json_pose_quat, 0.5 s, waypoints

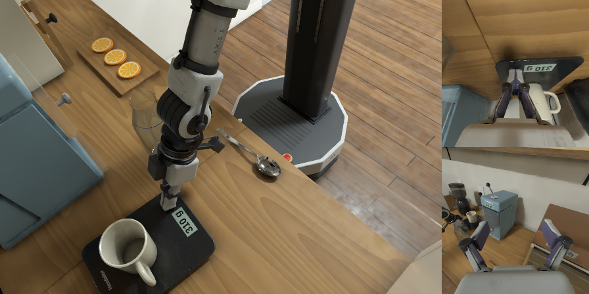R 609 -223 418, 88 48 -7, 48 -86 16, 96. L 739 288 36, 44 3 -90, 11 99 9, 0. Camera 782 587 631, -29 -45 -84, -74 66 -10
{"right": {"position": [0.609, -0.223, 0.418], "rotation": [0.115, -0.693, -0.235, -0.672], "gripper": 0.096}, "left": {"position": [0.739, 0.288, 0.036], "rotation": [0.224, 0.062, 0.972, 0.030], "gripper": 0.000}}

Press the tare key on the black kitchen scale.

{"right": {"position": [0.610, -0.223, 0.417]}, "left": {"rotation": [0.223, 0.062, 0.972, 0.030]}}
